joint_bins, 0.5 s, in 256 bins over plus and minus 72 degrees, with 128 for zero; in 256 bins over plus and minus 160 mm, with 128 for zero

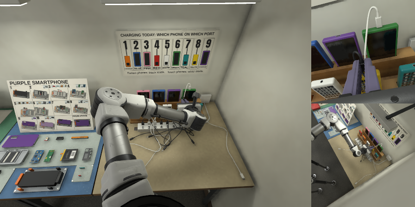R joints -25 92 118 110 -10 -78 -115, 846 -189 160, 93 1 -36, 2 -100 1, 8. Torso joints 688. Base. Head -3 44. Camera 252 -4 723, 72 -3 -69, -5 -100 0

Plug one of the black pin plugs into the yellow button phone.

128 126 129 126 130 128 127 0 128 128 128 128 128 128
